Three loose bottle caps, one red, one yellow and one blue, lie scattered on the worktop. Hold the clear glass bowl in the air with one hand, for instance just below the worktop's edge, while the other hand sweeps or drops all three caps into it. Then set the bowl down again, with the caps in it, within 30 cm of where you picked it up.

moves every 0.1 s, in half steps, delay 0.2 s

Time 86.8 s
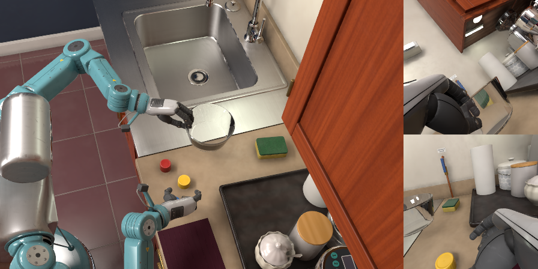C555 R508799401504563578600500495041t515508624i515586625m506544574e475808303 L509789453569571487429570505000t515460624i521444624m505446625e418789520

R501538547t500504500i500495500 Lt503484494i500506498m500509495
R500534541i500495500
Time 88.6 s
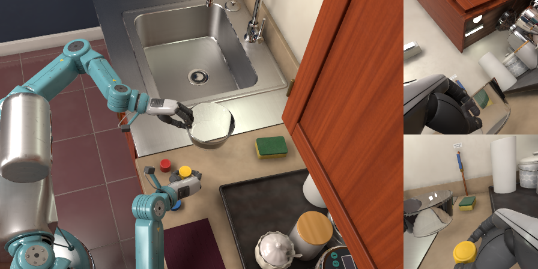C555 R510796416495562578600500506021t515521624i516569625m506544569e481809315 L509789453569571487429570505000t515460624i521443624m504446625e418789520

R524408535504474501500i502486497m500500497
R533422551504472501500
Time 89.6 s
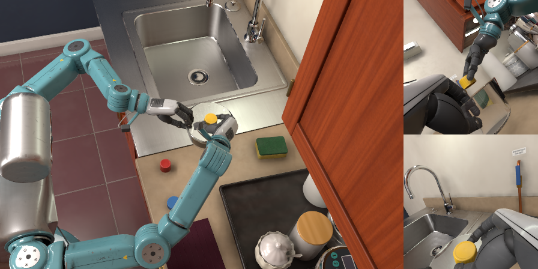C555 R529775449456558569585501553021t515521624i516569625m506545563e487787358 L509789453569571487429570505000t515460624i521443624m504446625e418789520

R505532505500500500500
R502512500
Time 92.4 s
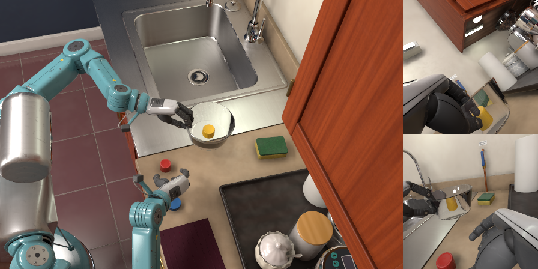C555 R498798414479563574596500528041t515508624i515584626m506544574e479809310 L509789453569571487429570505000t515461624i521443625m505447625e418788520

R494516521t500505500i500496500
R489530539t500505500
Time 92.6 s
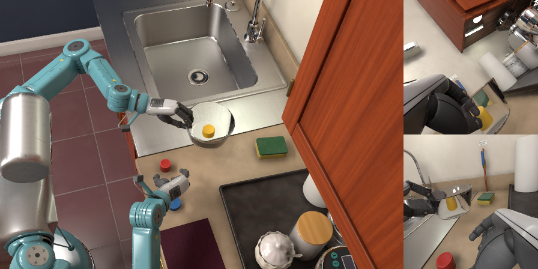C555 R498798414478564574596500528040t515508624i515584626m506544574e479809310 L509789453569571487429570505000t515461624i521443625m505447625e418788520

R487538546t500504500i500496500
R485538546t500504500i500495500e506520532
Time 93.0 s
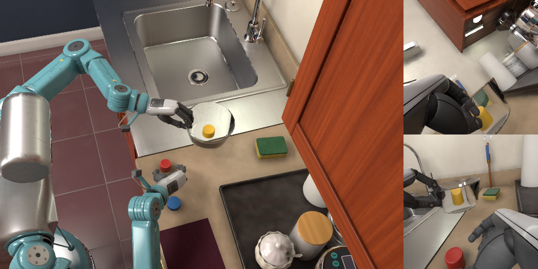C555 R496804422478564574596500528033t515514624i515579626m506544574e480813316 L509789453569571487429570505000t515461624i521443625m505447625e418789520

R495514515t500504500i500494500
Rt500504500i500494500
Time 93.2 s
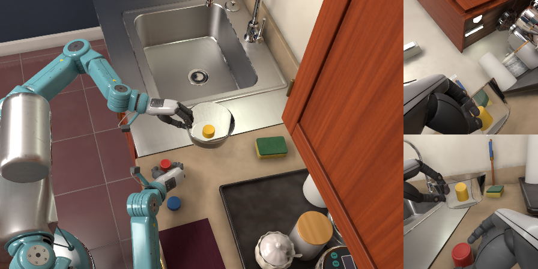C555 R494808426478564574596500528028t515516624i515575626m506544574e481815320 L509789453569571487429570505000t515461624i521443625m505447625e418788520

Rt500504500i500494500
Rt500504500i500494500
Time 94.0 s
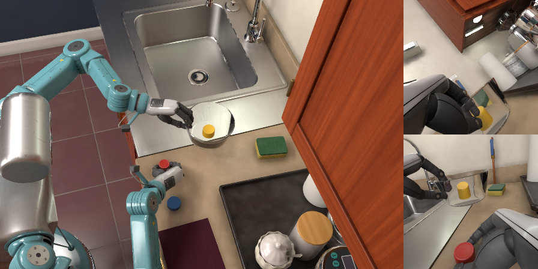C555 R494809427478564574596500528019t515521625i515566626m506544573e481816321 L509789453569571487429570505000t515461624i521443625m505447625e418789520

R509448506502496502500m500500497
R513426509502496502500m500500497
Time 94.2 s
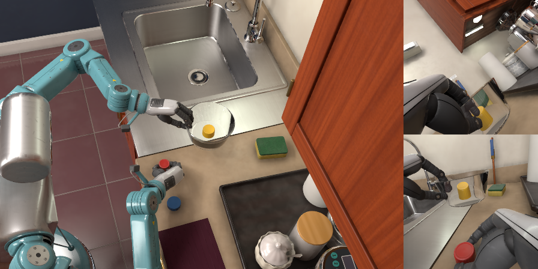C555 R495806428478563574596500529018t515521624i516566625m507544571e482815322 L509789453569571487429570505000t515461624i521443625m505447625e418789520

R516412511502496500500t501514497m500500497
R518406512504496501500
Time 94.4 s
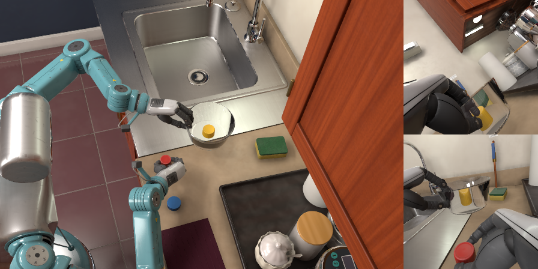C555 R496799428476563574595500530018t515522624i516566625m507544569e484810324 L509789453569571487429570505000t515461624i521443625m505447625e418789520

R520406514504494501500m500500497
R529410520504494501500
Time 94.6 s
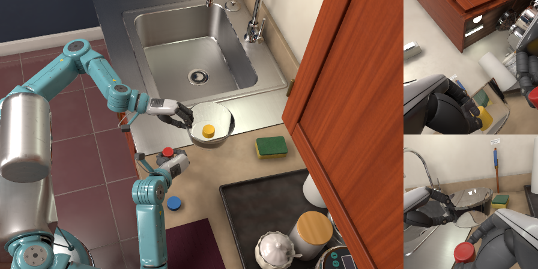C555 R498789430475562575595500532018t515522624i516566625m507544567e486805328 L509789453569571487429570505000t515461624i521443625m505447625e418789520

R540420526504496501500m500500497
R556442535504496501500
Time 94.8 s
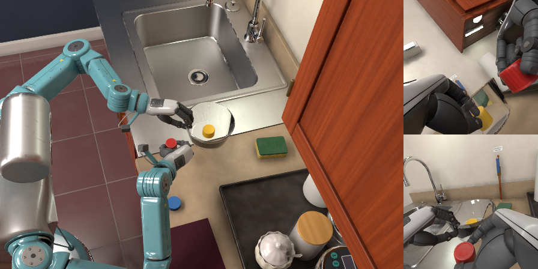C555 R500781431473561575594500534018t515522624i516566625m507544566e487802330 L509789453569571487429570505000t515461624i521443625m505447625e418789520

R571464544504494501500e505466548
R581488548504494501500m500501499
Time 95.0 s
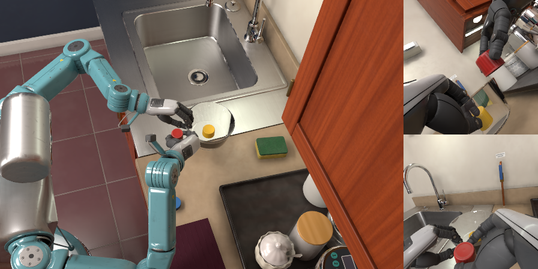C555 R505773434471560575593501536018t515522624i516566625m507544564e488796335 L509789453569571487429570505000t515461624i521443625m505447625e418789520

R582506548504496501500
R567528541504498499500
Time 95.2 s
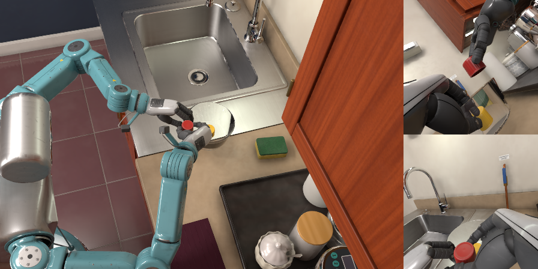C555 R513770439469559575592501538018t515522624i516566625m507544564e489792340 L509789453569571487429570505000t515461624i521443625m505447625e418789520

R549548532
R531556518502500500500
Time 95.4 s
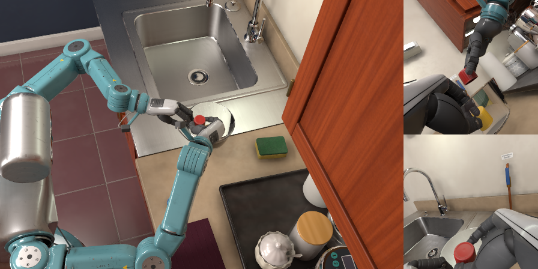C555 R521771445467558575592501540019t515522624i516566625m507545563e489790347 L509789453569571487429570505000t515461624i521443625m505447625e418789520

R516550511
R507530505
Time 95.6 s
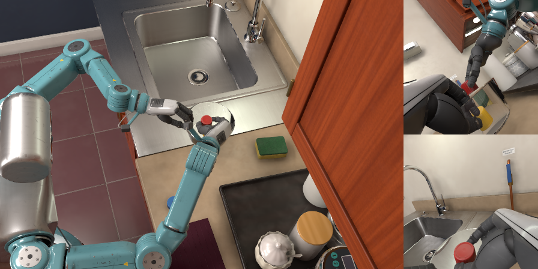C555 R526777447467557575591500540019t515522624i516566625m507545563e489792350 L509789453569571487429570505000t515461624i521443625m505447625e418789520

hold
hold
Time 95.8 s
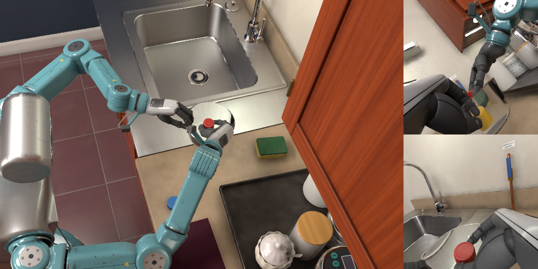C555 R527782448466557575591501541019t515522624i516566625m507545563e488795351 L509789453569571487429570505000t515461624i521443625m505447625e418789520

hold
Rt501507499i501493499
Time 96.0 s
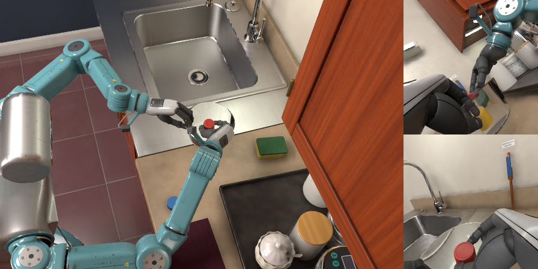C555 R527782449466557575591501540019t515522624i516566625m507545563e488796351 L509789453569571487429570505000t515461624i521443625m505447625e418789520

R500498498t500501500i500499500
R498496498t500499500i500501500
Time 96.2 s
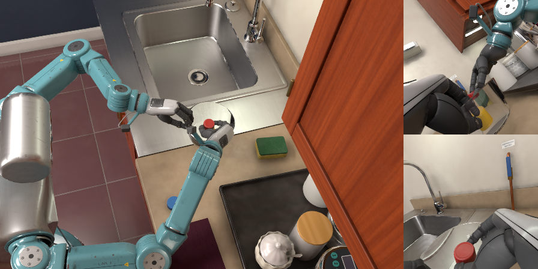C555 R527782449467557575591501540019t515522624i516566625m507545563e488796351 L509789453569571487429570505000t515461624i521443625m505447625e418789520

R498490498t500498500i500501500
R494466487t500498500i500502500
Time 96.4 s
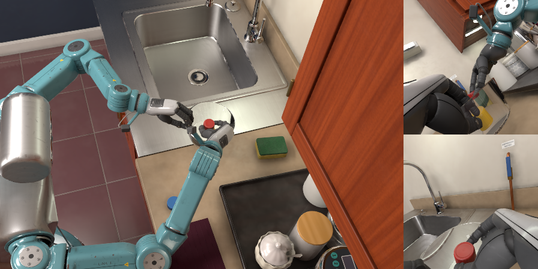C555 R527782448467557575591501540021t515520624i516568626m507545563e488796351 L509789453569571487429570505000t515461624i521443625m505447625e418789520

R489446470498500498500t500497500i500502500
R481452437t500492500i500510500m500499504
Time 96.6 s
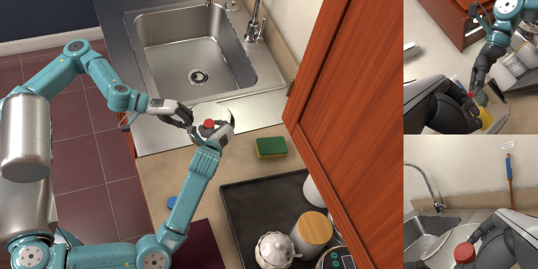C555 R527781448467557575591501540022t515519624i516568626m507545563e488796351 L509789453569571487429570505000t515461624i521443625m505447625e418789520

R472474411498498500500t500488500i500515500m500498507
R468490398498498500500t500487500i499516500m500498507e498512412
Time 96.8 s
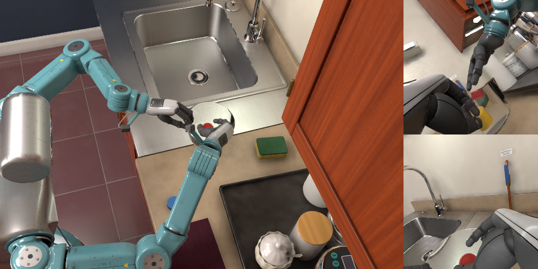C555 R525773441468558575592500540027t515516624i516572626m507544564e489792346 L509789453569571487429570505000t515461624i521443625m505447625e418789520

R467494396496498499500t500493500m500500506
R467496396496498499500m500501504 L498496500
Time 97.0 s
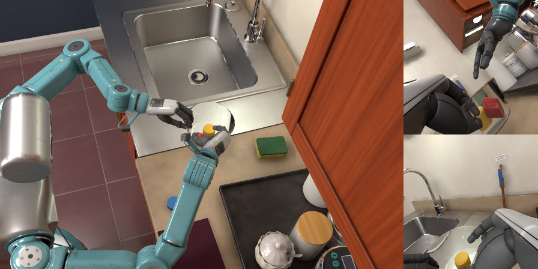C555 R523772433467558574591500540037t515510625i516581626m507543568e489793342 L509789453569571487429570505000t515461624i521443625m505447625e418789520

R467502396496498499500m500501503
R469514396496498499500
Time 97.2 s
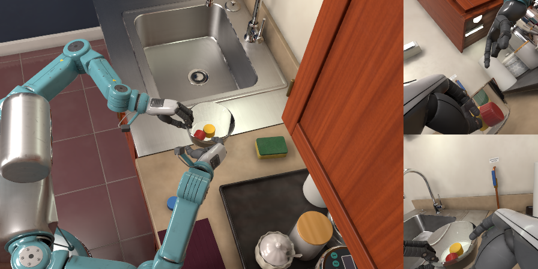C555 R519772422468559574591500540045t515505625i515587626m507543572e488795332 L509789453569571487429570505000t515461624i521443625m505447625e418789520

R470528401496498499500
R472550411494496499500
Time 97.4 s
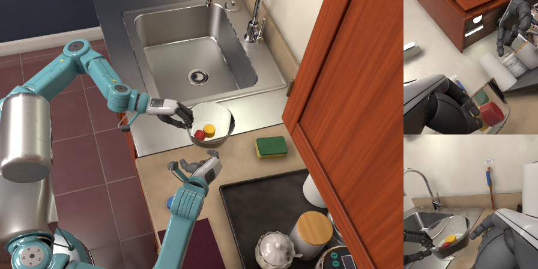C555 R516772411468560573591499540046t515505624i515588626m507544573e486796323 L509789453569571486429570505000t515461624i521443625m505447625e418789520

R474568422494496499500
R478578435494498499500
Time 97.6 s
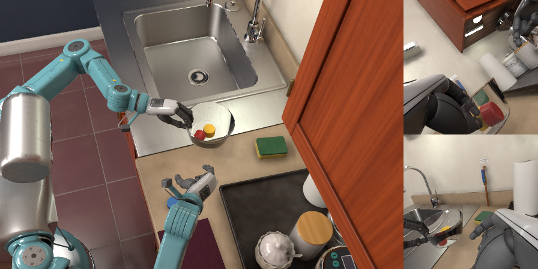C555 R512778398468562572591499541046t515505624i515588626m507544574e480801309 L509789453569571487429570505000t515461624i521443625m505447625e418789520

R482580444494498499500e444526430
R486570457494498499500
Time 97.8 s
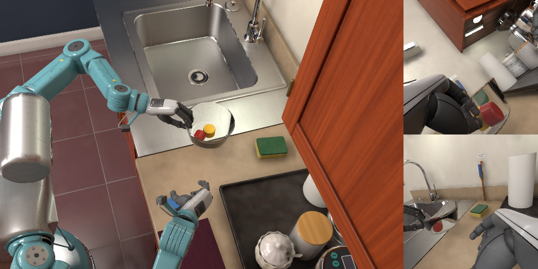C555 R510786391469564570591499541046t515505624i515588626m507544574e475806300 L509789453569571487429570505000t515461624i521443625m505447625e418789520

R490554466496498499500
R494530480
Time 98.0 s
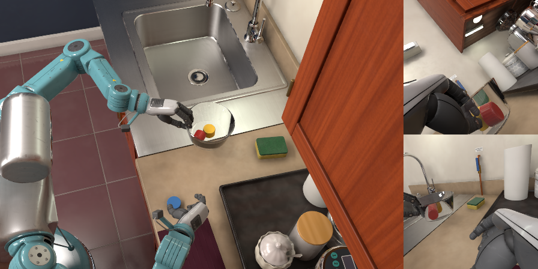C555 R509792387469565569591499542046t515505624i515588626m507544574e471807296 L509789453569571487429570505000t515461624i521443625m505447625e418789520

hold
hold
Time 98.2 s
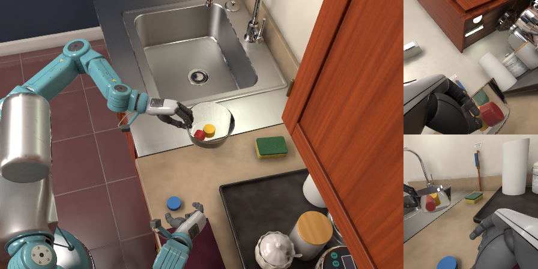C555 R508798383468566568591500542046t515505624i515588626m507544574e466809291 L509789453569571487429570505000t515461624i521443625m505447625e418789520

hold
R490518519t500504500i500498500
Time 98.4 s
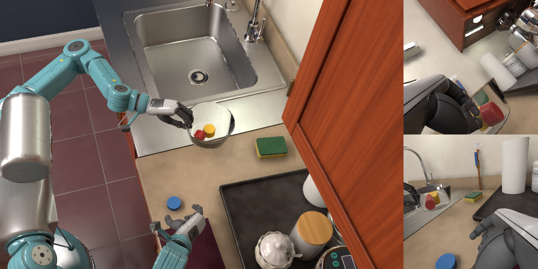C555 R507798383468566568591500542046t515505624i515588626m507544574e466809291 L509789453569571487429570505000t515461624i521443625m505447625e418789520

R483536537
R479542545t500504500i500498500
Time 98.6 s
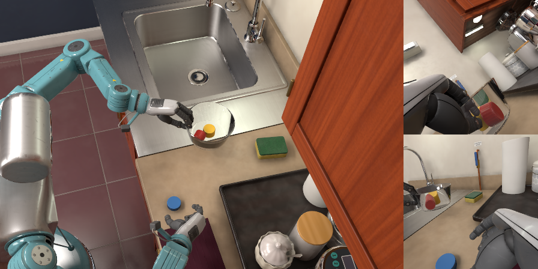C555 R507798383468566568591500542045t515505624i515588626m507544574e466809291 L509789453569571487429570505000t515461624i521443625m505447625e418789520

R480540543498500500500t500504500i500498500
R483534537
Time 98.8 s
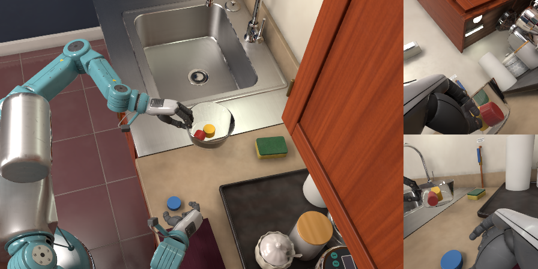C555 R505804389468566568591500542041t515509624i515586626m507544574e466812292 L509789453569571487429570505000t515461624i521443625m505447625e418789520

R487526528t500504500i500497500
R491516515
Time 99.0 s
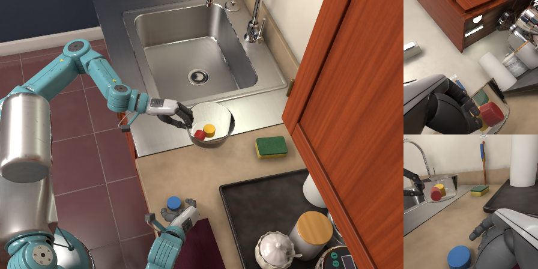C555 R503807393468566568590500543039t515510625i515585626m507544574e467813293 L509789453569571487429570505000t515461624i521443625m505447625e418789520

Rt500503500i500497500
R500500500t500503500i500497500
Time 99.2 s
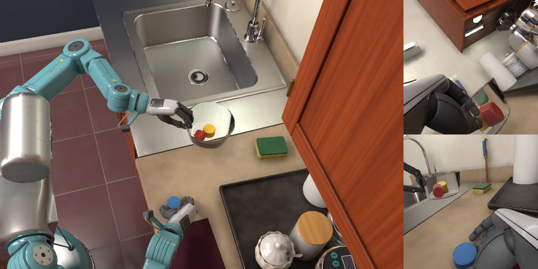C555 R502810396468566568591500543036t515513624i515583626m507544574e467815295 L509789453569571487429570505000t515461624i521443625m505447625e418789520

Rt500503500i500496500
Rt500503500i500495500
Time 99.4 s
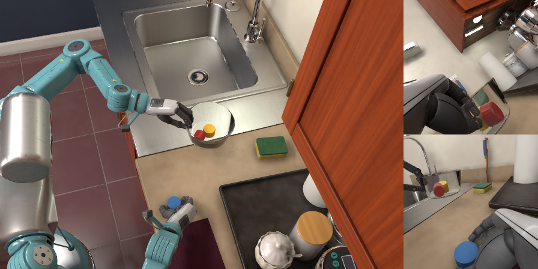C555 R502810396468566568590500543034t515514624i515582626m507544574e467815295 L509789453569571487429570505000t515461624i521443625m505447625e418789520

Rt500504500i500494500
Rt500504500i500494500
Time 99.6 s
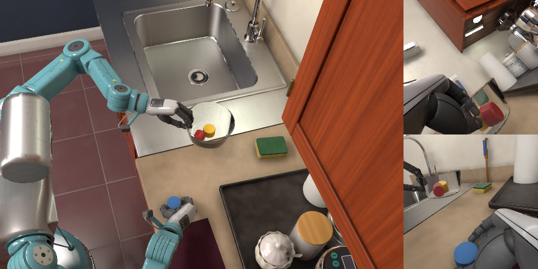C555 R502810396468566568591500543031t515516624i515579626m507544574e467815295 L509789453569571487429570505000t515461624i521443625m505447625e418789520

Rt500504500i500493500
Rt500504500i500493500
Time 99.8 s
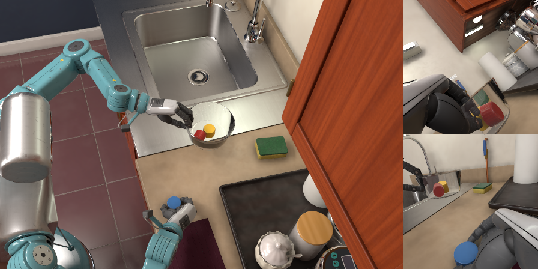C555 R502810396468566568591500543027t515518624i515576626m507544574e467815295 L509789453569571487429570505000t515461624i521443625m505447625e418789520

Rt500501500i500496499
R500496502t501507499i501492498m500500499
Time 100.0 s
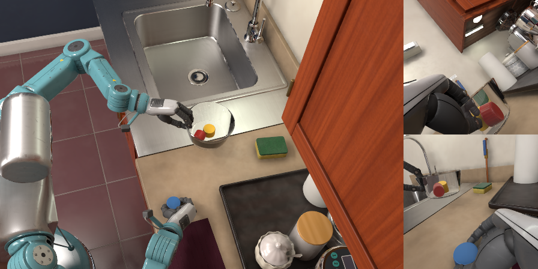C555 R502810396468566568591500543024t515519625i515573626m507544574e467815295 L509789453569571487429570505000t515461624i521443625m505447625e418789520

R504476509502498500500t501512498i502488497m500500497
R508452520t501515497i502487497
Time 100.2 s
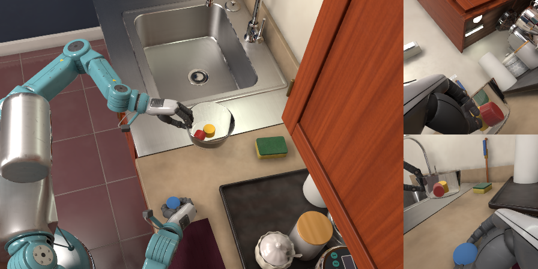C555 R502810396468567568591500543024t515519625i515571626m507544574e467815295 L509789453569571487429570505000t515461624i521443625m505447625e418789520

R513428529504498501500t501515497i502486497m500500497
R516414534504498503500i501486497m500500497
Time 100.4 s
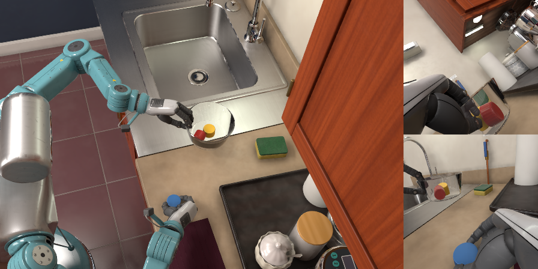C555 R503805398467566568590500543022t515520624i516571625m507544571e470814299 L509789453569571487429570505000t515461624i521443625m505447625e418789520

R520408536504496503500m500500497
R519410540504496501500m500500497
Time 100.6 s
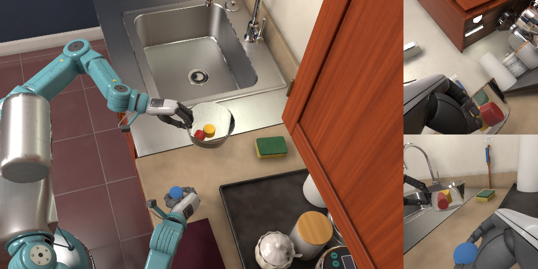C555 R504796401466565568590500544022t515520624i516571625m507544570e476811305 L509789453569571487429570505000t515461624i521443625m505447625e418789520

R524416547506498501500
R530426555506498501500m500500497
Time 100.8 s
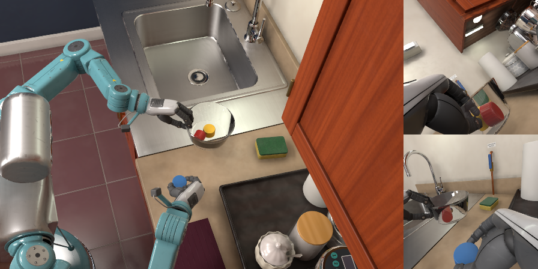C555 R507786406464563569589500546022t515520624i515571625m507544568e481806312 L509789453569571487429570505000t515461624i521443625m505447625e418789520

R540442567504498501500t501512498i502487497m500500497
R549460574504498501500t501513498i502486497m500500497
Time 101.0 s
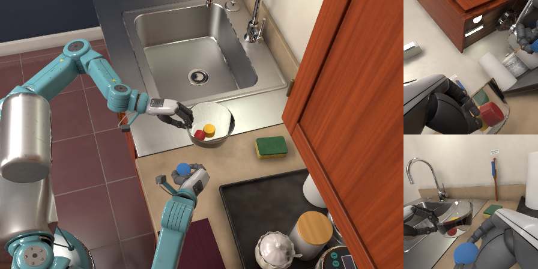C555 R509779410463562569589500546022t515520624i515571625m507544567e483803316 L509789453569571487429570505000t515461624i521443625m505447625e418789520

R552480581504498501500t501514497m500501498
R555494584504498501500
